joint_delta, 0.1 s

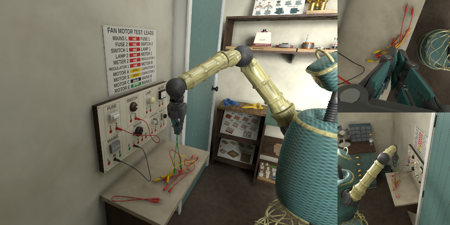R joints 142 8 48 88 -41 -86 -25, 713 18 1081, -5 -27 -96, -97 23 -1, 3. Torso joints 481. Base. Camera 617 921 1500, 15 -93 -34, -99 -17 2

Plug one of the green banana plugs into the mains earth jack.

R505507496482501482480503 B500500500
